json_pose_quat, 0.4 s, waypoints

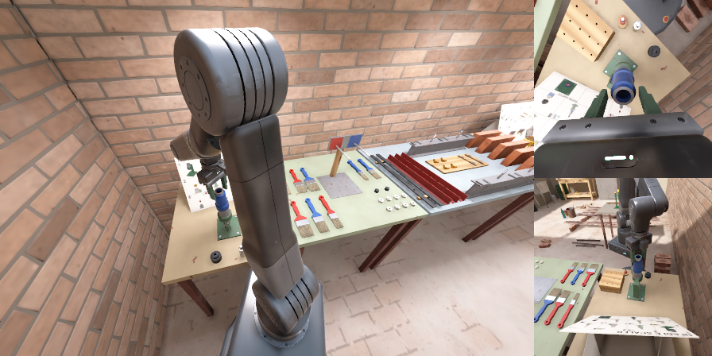R 359 293 271, 0 -1 -100, -93 36 0, 56. Base. Camera -87 18 768, 74 14 -66, 19 -98 0
{"arm": {"position": [0.359, 0.293, 0.271], "rotation": [0.002, 0.564, -0.826, 0.002], "gripper": 0.056}, "base": [0.000, 0.000, 0.000]}

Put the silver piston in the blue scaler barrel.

{"arm": {"position": [0.336, 0.270, 0.310], "rotation": [0.002, 0.640, -0.768, 0.001], "gripper": 0.033}}
